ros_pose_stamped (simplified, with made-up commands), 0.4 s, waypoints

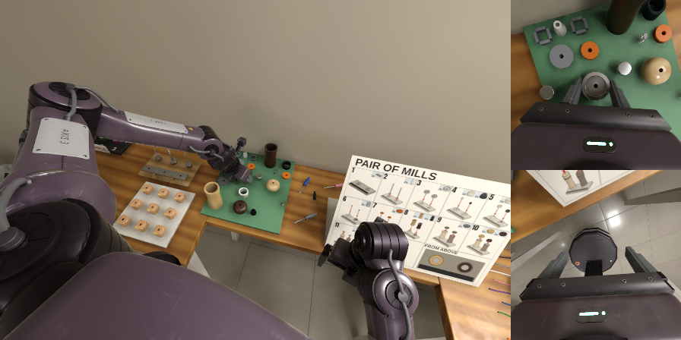R 371 -57 90, 0 0 -100, 0 -100 0, 110. L 533 369 28, 45 -3 -89, -7 -100 0, 51. Base. Head 33 49. Camera 120 45 677, 54 36 -76, 55 -84 0
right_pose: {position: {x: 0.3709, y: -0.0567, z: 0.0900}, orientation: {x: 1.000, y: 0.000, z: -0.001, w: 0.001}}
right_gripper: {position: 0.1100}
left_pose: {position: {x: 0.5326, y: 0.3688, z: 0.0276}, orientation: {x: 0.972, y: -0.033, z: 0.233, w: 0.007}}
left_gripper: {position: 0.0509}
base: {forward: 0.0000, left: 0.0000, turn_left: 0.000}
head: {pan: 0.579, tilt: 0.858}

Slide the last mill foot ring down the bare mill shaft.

right_pose: {position: {x: 0.3709, y: -0.0564, z: 0.0901}, orientation: {x: 1.000, y: 0.000, z: -0.001, w: 0.001}}
left_pose: {position: {x: 0.5338, y: 0.3631, z: 0.0801}, orientation: {x: 0.972, y: -0.017, z: 0.233, w: 0.004}}
left_gripper: {position: 0.0425}
base: {forward: 0.0000, left: -0.0001, turn_left: 0.000}
